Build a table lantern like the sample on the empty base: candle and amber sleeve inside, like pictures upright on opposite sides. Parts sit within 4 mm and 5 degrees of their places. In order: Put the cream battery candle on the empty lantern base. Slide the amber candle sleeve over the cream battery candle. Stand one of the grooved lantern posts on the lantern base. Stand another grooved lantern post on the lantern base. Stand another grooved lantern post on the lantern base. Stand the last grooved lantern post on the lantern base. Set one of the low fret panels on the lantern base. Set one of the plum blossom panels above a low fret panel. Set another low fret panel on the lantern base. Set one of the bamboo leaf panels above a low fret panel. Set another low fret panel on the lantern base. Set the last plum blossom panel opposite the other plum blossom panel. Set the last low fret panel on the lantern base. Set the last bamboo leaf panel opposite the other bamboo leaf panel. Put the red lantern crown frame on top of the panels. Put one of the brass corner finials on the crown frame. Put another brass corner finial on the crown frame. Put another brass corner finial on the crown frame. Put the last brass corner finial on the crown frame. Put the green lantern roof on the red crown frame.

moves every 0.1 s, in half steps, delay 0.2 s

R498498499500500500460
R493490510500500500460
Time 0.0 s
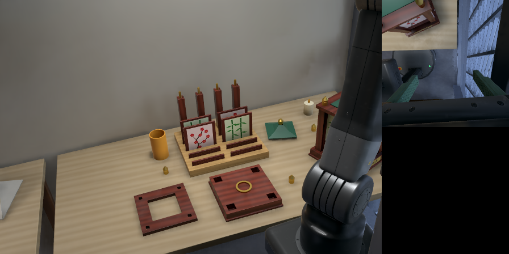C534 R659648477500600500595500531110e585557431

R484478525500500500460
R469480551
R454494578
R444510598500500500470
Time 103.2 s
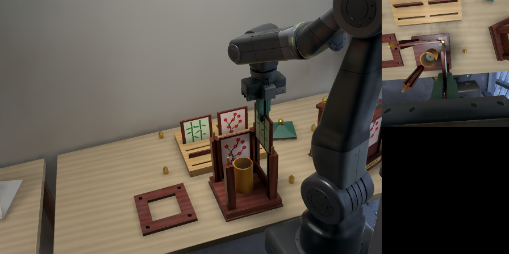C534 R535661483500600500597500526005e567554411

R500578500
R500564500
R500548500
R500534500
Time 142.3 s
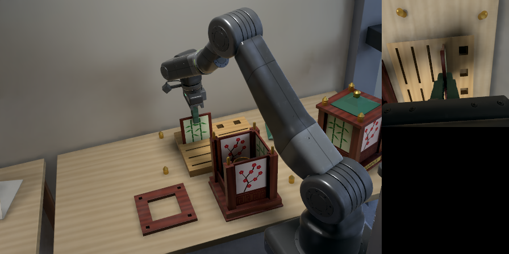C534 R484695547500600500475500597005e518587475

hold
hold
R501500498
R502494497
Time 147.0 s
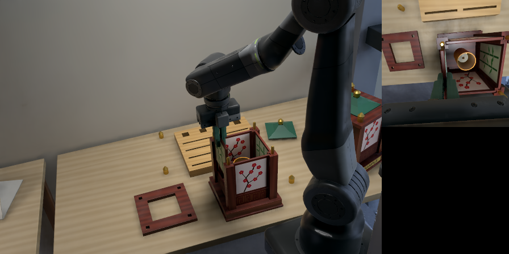C534 R503675475500600501597500526005e551556423

R503532500
R501520498
R501510498
hold
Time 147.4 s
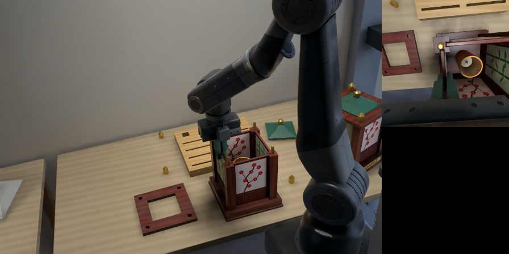C534 R503683475500600501597500526005e546557427

hold
R503502500500500500515
hold
hold
R500502500
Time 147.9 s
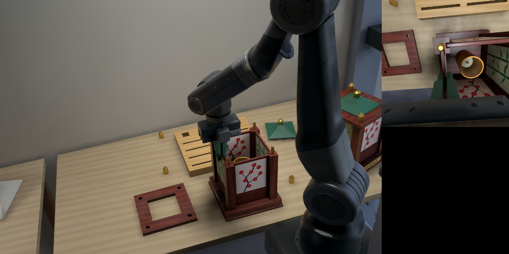C534 R503683475500600500597500526005e546557427

hold
hold
R501492498
R501482498
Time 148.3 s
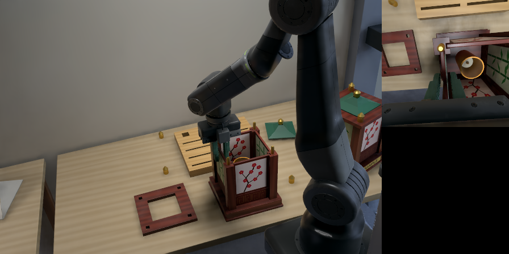C534 R503683475500600500597500526020e545557427

R503470500
R502460501
R487456500
R464460498
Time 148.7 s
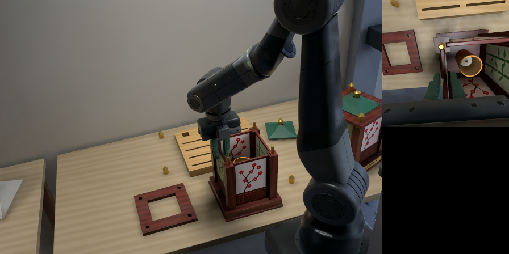C534 R503679475500600500597500526020e549556425

R437480497500500500538
R414508498
R408536498
R416558499500498500500
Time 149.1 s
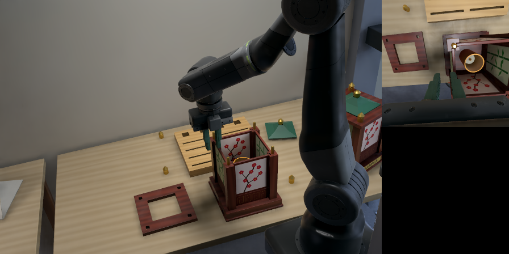C534 R493673475500600501597500526020e544557426

R431576498
R448590499
R466598499
R478602499
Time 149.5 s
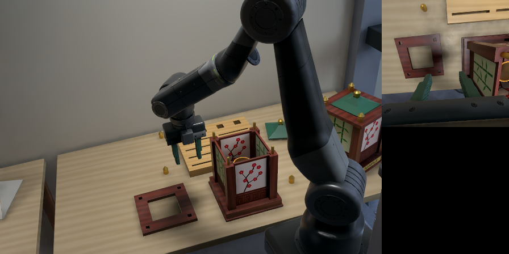C534 R476686474501600501596499527058e525564433

R488600499499498502500
R496592499
R500574500
R502552501
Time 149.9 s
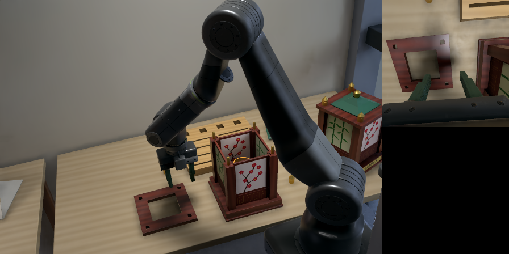C534 R471708474500600500596500528058e508574439

R503528500
R501510498
R501500498
hold
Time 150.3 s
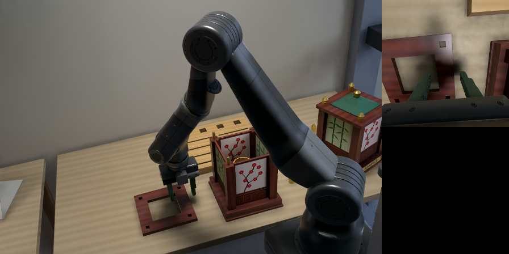C534 R471718474500600500596500528058e503579442

hold
hold
hold
R503498500
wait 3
R502514497
R502528497
R503530500
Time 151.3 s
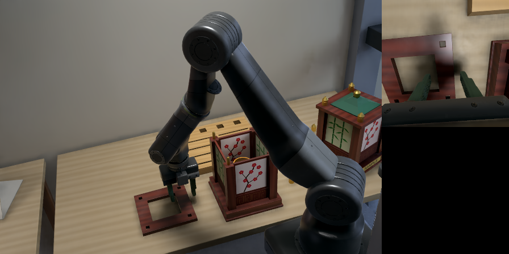C534 R471718474500600500596500528058e503579442

R503522500
R503512500
hold
hold
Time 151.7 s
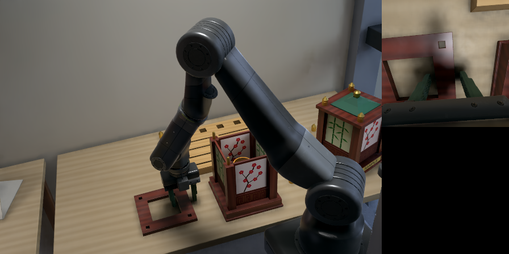C534 R471724474500600500596500528058e499583443

R503498500500500500460
R501498498500500500460
R501498498500500500460
hold
R503500500500500500460
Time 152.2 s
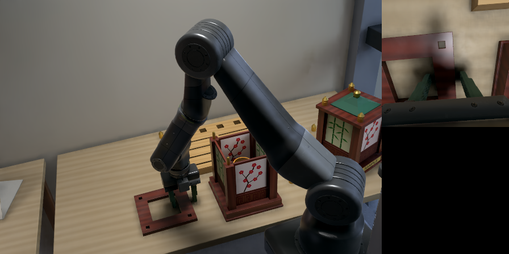C534 R471725474500600500596500528049e499583443

R503500500500500500490
R503496500500500500490
R503484500500500500490
R500468500
R500452500
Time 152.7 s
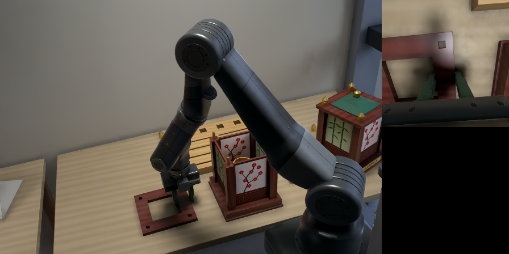C534 R471724474501600500596500528037e500582443

R501448498
R501464498
hold
hold
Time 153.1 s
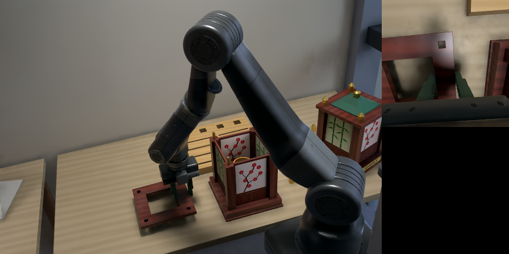C534 R471715474500600500596500528037e506577440

hold
R503472500
R504440501
R507406500
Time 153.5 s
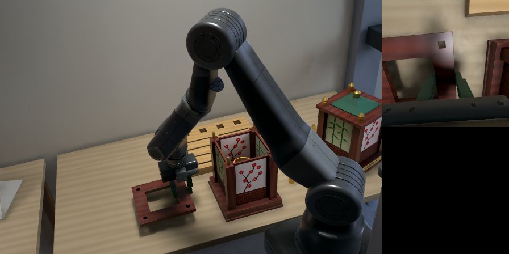C534 R471714474501600500596499528037e507576440

R513386500
R522376501
R533376503500502500500
R551382506
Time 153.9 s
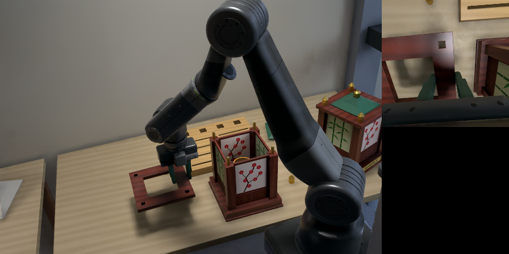C534 R473693474500600500596500528037e524565433

R568392509
R590412513
R608432514500502500500
R619456515
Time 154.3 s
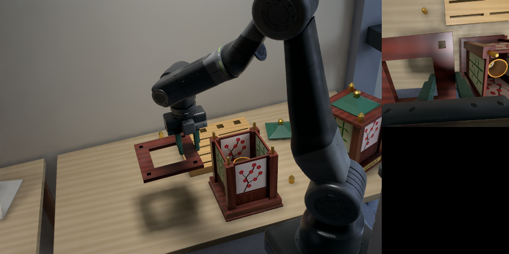C534 R485669476500600500596500527037e545557425

R625474517
R627492518
R625506517
R612518514
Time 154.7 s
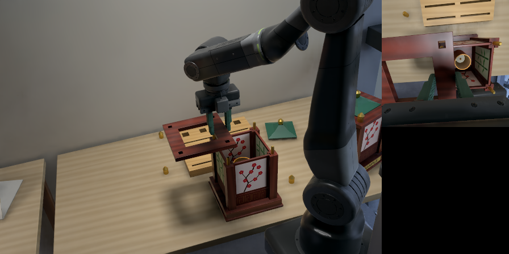C534 R510660480499600500597500526037e562554417

R592526512
R561530509
R534526505
R513516502
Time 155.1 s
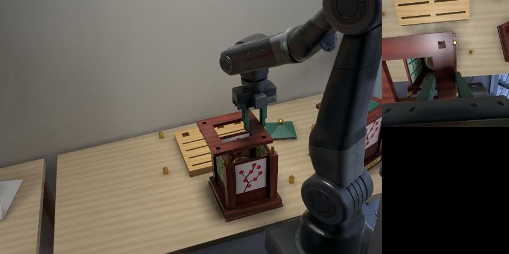C534 R532665483500600500597500526037e566554414

hold
hold
hold
hold
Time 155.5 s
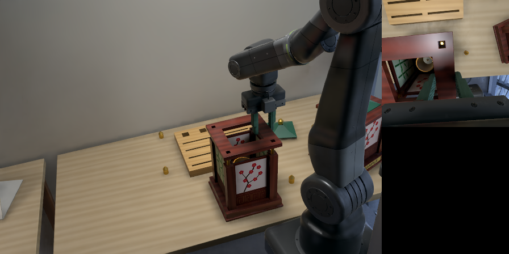C534 R535668483500600500597499526037e565554415

R500500500
hold
R498500499
hold
R500500500
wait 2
R500502500
